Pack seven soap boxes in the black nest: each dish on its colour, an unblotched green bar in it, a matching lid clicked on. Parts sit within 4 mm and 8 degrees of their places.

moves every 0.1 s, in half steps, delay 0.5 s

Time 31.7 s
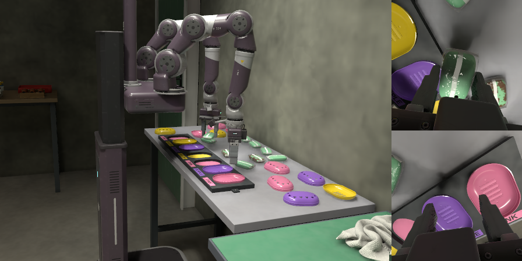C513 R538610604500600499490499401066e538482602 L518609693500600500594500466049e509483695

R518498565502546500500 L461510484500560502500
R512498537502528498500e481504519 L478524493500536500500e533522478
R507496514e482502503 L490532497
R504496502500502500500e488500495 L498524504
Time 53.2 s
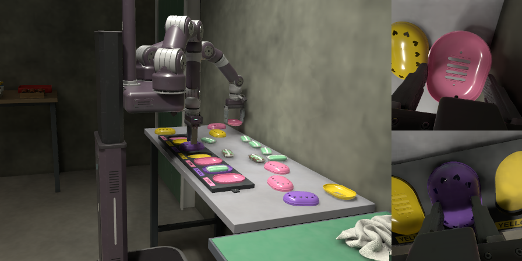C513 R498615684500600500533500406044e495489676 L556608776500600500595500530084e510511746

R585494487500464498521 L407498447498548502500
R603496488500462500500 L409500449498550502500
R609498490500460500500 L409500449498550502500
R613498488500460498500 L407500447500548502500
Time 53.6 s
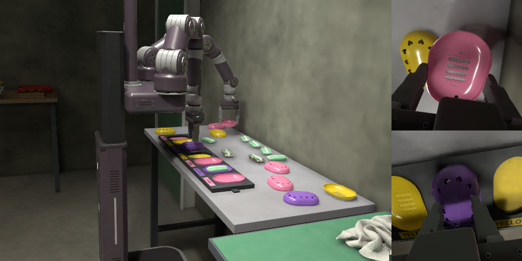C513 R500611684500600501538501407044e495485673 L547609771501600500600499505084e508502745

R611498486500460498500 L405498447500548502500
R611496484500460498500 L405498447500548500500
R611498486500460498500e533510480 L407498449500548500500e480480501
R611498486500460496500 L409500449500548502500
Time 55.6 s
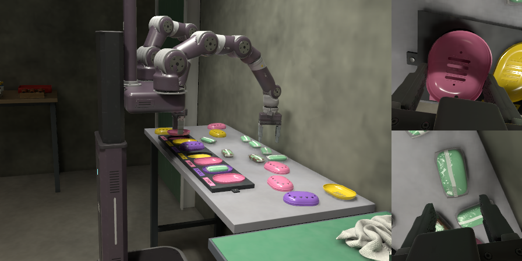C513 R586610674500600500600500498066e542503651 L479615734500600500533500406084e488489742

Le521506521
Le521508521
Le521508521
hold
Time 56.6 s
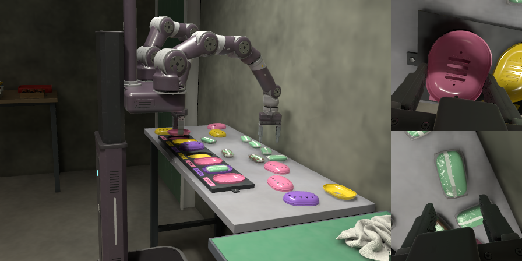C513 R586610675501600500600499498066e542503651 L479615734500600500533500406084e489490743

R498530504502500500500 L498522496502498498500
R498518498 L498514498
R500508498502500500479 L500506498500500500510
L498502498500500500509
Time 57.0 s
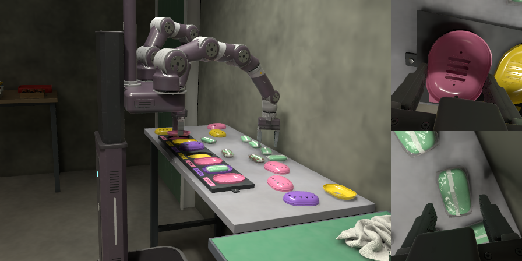C513 R586618681500600499600500499066e542512655 L479617734500600499533500406084e489491744

L498500498500500500500
hold
R498494498500500498496 L500494500
R498472498 L500472500
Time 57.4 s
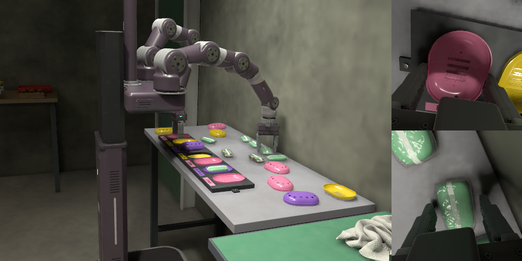C513 R586624683500600500600500499062e542520656 L479621734500600500534500406084e491497744

R496446498 L500448498500504500500
R485436489500508502500 L510444499500518500500
R471442478500518502500 L524456497500534500487
R450458463500530502500 L550472499500554500500
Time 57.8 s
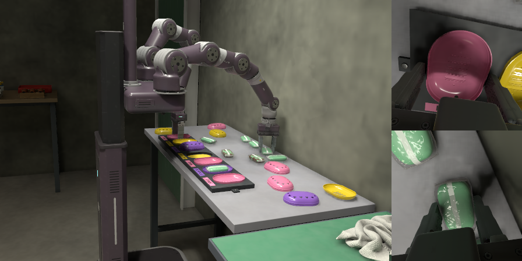C513 R586624683500600500600500499049e542520656 L479621734500600500534500406093e491497744

R431472450500538500500 L570482498500570500486
R417486441500540502500 L582488497500576500500
R411492437498540502500 L584492497500576498500
R410496435498542502500 L588494499500578498500
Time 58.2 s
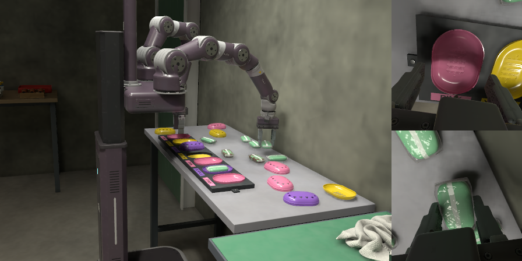C513 R584615682500600501600500495049e541511655 L481612734500600500526500403092e489488742

R409498437500542502500 L586498499500576498500
R409500437500540502500 L570498498500570500500
R409502437500540502500 L550500497500560500500
R409500437500540502500 L524500497500536498500
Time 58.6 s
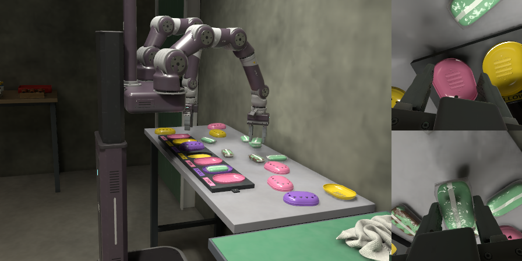C513 R570610672501600501595500469049e537496652 L496609734500600500477500403066e494483734

R409498437500542502500
R409498437498540502500e466490472 L498498500500502498500e502500502
R409500437498540502500e468496472
R409500437500540500500e481496477
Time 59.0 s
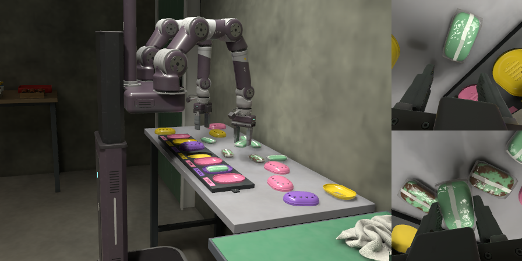C513 R552610659501600501582500443049e532487648 L512608734499600500431500428066e502483730

R413500439500540500500e495500482
R429506450500538502500e501510484
R448512463500532502500e503518490
R471524480500518500500e510532499
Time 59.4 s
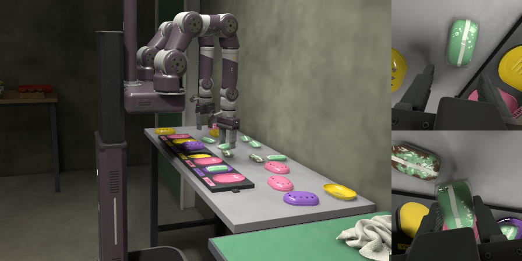C513 R533610646500600500562500422049e526483643 L514609734500600500423500436066e506483730

R488534493500506500500
R498524500
R500508500500500500500
hold
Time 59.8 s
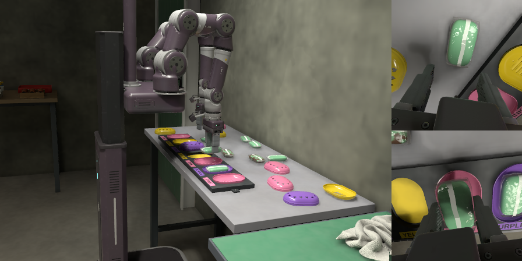C513 R516611634500600500536500407049e524484638 L514609734500600500423500436066e506483730

hold
hold
hold
L496498498
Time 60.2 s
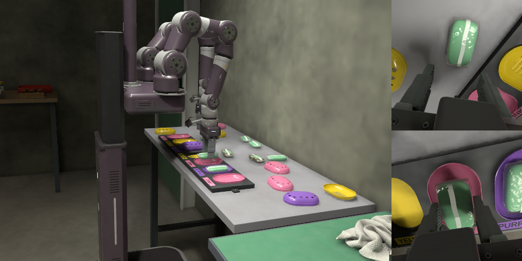C513 R515616634500600500533500406049e526490639 L514609734500600500424500436066e506483730

hold
hold
hold
L509520484
R500500500 L520542469
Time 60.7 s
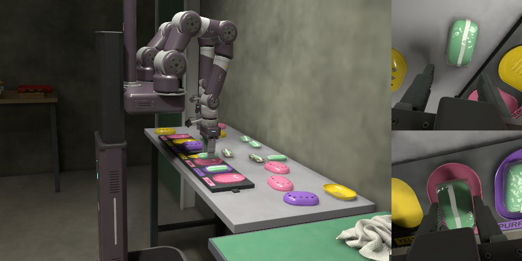C513 R515616634500600500533500406049e526490639 L514609734500600500424500436066e506483730

R500512500 L522552467500502500500
R498522500 L515550475
R496524500 L505540486
R498520500 L500530494
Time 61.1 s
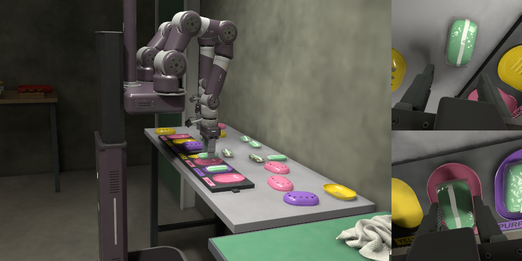C513 R515616634500600500533500406049e526490639 L514608733500600500424500436066e506483730

R498514500 L498516498
R498508500500500500510 L498508500500500498479
R498502500500500500506
R498502500 L498498498500500500500
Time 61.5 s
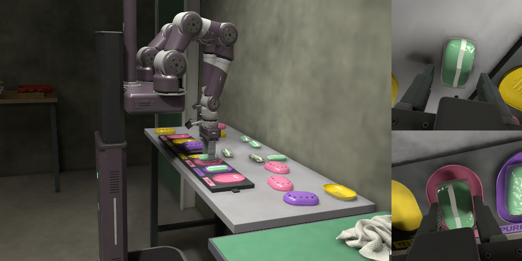C513 R515618634500600500533500406049e527493640 L518618728500600500423500436066e510493725

hold
hold
hold
L498498500500500500507
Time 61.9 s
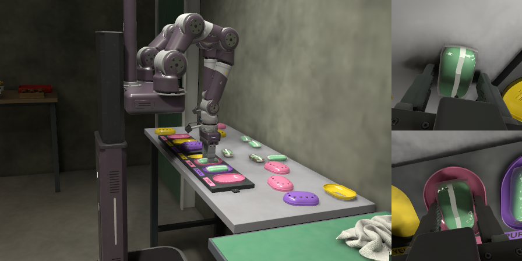C513 R515621634500600500533500406059e528496640 L518623727500600500423500436052e511497725

R500496498 L498494500500500500505
R500476498 L500474502
R500452500 L500450502
R512448499500512498500 L488440503500486500500
R528458498500526500518 L470444504500466500500
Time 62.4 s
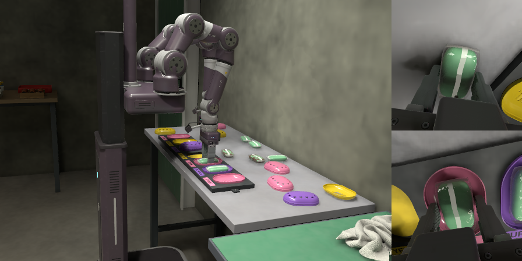C513 R515622634500600500533500406055e528496640 L518623727500600500423500436049e511497725

R558472499500542500500 L445458509500446500500
R586482499500554500521 L425474514500432500500
R600490498500560500500 L409492517500426502500
R608492498500562500500e539496478 L405502519500422502500e481500523
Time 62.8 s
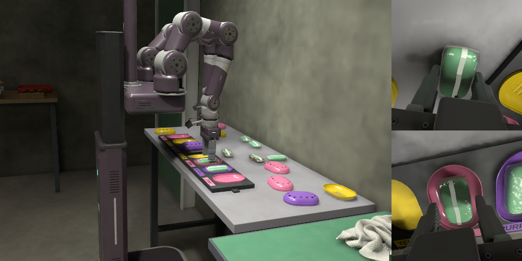C513 R516615634500600500532500405055e526491639 L518616727500600500423500436049e510492725

R610494500500562500500 L401504518500422502500e461510552
R610496500500560500500 L403502519500424500500
R608498498500560500500 L417500515500428500500
R608498496500560498500 L439500511500436500500
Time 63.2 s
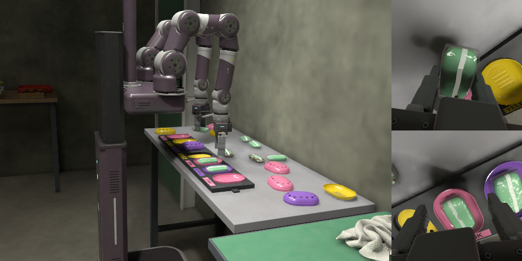C513 R529610633500600500501500400090e527484634 L506609730501600500455500410049e504483728

R610500496500560498500 L466516504500460502500
R608500496500560498500e544528492 L486532501e499520510
R592498497500556498500e528514498 L496526500e510532509
R566498498500550498500
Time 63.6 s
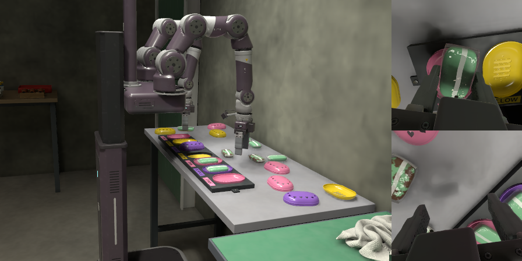C513 R552610633499600500458500409090e535484630 L487610734501600500509500400049e496484739

R534498500500532498500 L498500498500500498500
R510498501
R500498500
hold
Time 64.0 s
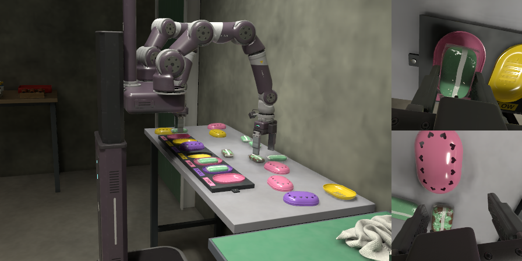C513 R575610633499600500423500436090e543490627 L481614735500600500533500405049e492489745

R500502498
R505518488500500500500
R511538475 L498500500
R514550473500502500500 L498510498
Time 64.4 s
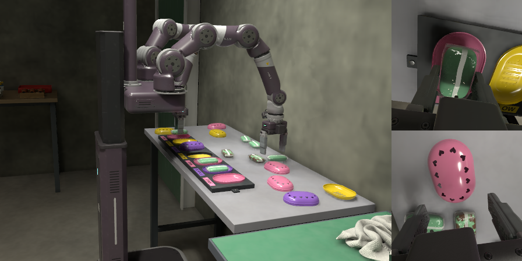C513 R582610633500600500412500452090e546493627 L480615735500600500533500405049e492490746

R511550477 L496522496500498500500
R507542486 L496526496
R502530494 L498522500
R498518500 L498514500
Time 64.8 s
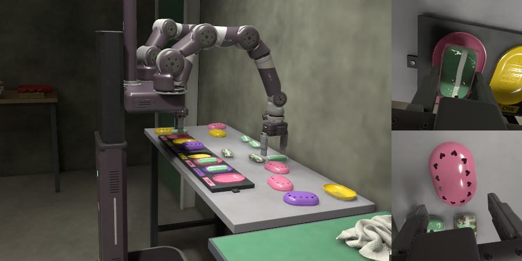C513 R583612631500600500412500452090e547494626 L481615735500600500533500405049e492490746

R496508500500500498480 L496508500500500500510
R498502500 L498502498502500500506
hold
L500500500500500500500
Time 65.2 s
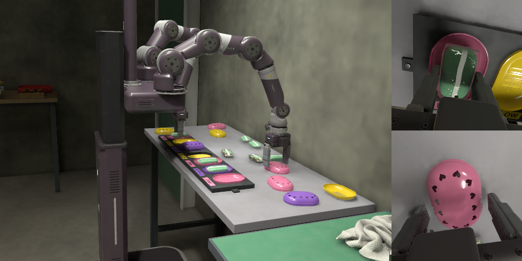C513 R585622627500600500412500453090e550504623 L480619734500600500533500406049e494495747

R498496500 L498496500
R498474500 L498476500
R498448500500498500496 L500450500
R486438499500490500500 L512444499500492500500
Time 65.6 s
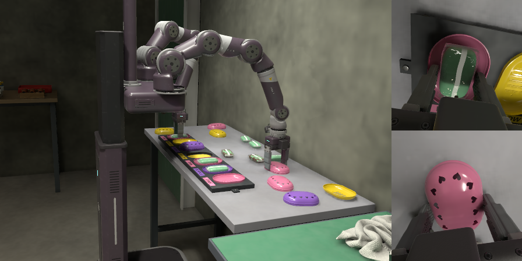C513 R585624627501600500412500453075e550506623 L480621734500600500533500406055e494497747

R468444500500478502500 L530454498500482500506
R442458503500464502500 L558470497500470500500
R422472506500452502500 L584482499500462500511
R405486507500448500500 L600492496500458500500
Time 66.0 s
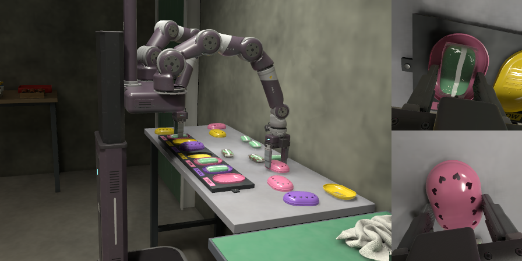C513 R585621628501600500412501452073e550505623 L480618735500600500533500406055e494496746

R399494508500446500500 L608494496500456500500
R395496508498446502500 L610496496500456498500
R395498508498448502500 L608498496498456498500
R393500508500448502500 L610498496500456500500e530514470
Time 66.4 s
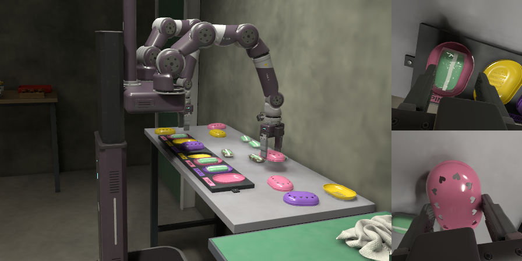C513 R575611628501600500426501433072e544490624 L492609734500600500551501414066e497483737

R395500508500446502500 L614498496500456500500e530520472
R395500506500446502500 L612498496502456498500
R395500506500448500500e473498524 L611498494500456498500
R395500506500448500500e480502533 L608498496500456498500
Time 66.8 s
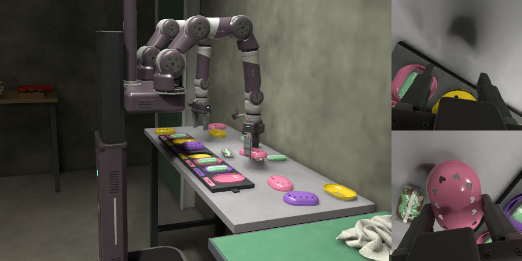C513 R557610630501600500452500412073e539485626 L511609733500600500572500431066e503483730

R399500506500448500500e480506539 L610500496500456498500
R416506505500450502500 L611500494500456498500
R436512504500456502500 L607500494500456498500
R464522502500474500500 L588500495500460496500
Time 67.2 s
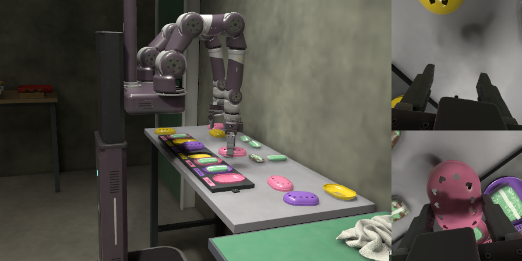C513 R535610631500600500489500401073e532483630 L535608732499600501590501457066e510486725

R486528499500490500500 L564500498500464496500
R496520500 L536500498500478498500
R498508500
L500500500498498498500
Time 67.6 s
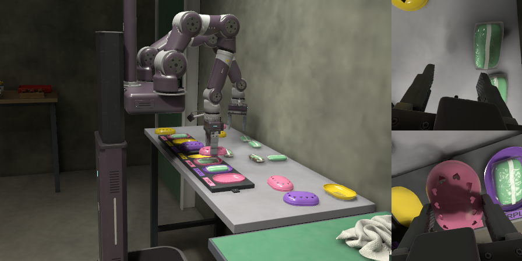C513 R516611633500600500526500403073e528484637 L558608731499600500599501487066e517495721

hold
hold
R498504500 L498498500
R496508500 L498502502
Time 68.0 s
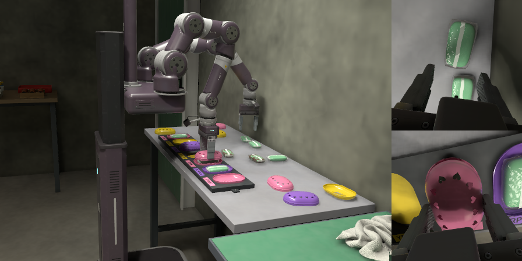C513 R513615633500600500533500406075e528490641 L570608730499600501600501507066e521504720

R494512500 L495520520500502500500
R496512500500500500490 L492540538500504500500
R498510502 L492550540500504500500
R500506502 L494550532502504500500
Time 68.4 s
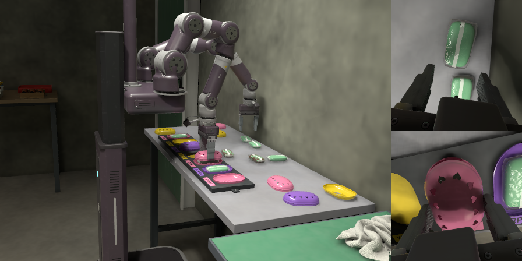C513 R513616633500600500533500406077e528491641 L570608731500600500600500508066e521504720

R504504502 L495542518
R506504502 L496530504
R504504500 L498516498500500498500
R500502498 L500508498
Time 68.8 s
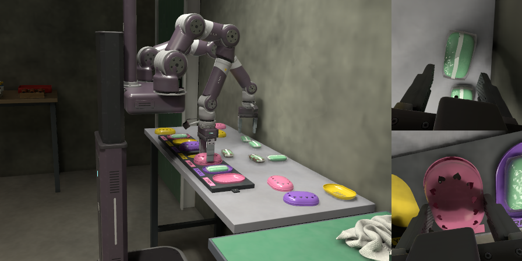C513 R513618633500600500533500406077e529493642 L569614736500600500600500506066e521508722

R498502498
hold
hold
R498500500500500500510 L498498500500500500480
